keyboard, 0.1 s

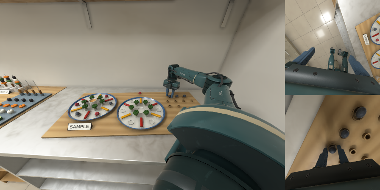R 215 395 639, 2 100 -1, 76 -2 -66, 31. L -506 58 55, 0 100 0, 66 0 75, 110. Base. Head -49 32. Camera 426, 0 52 85, 100 0 0

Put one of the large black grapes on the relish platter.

-
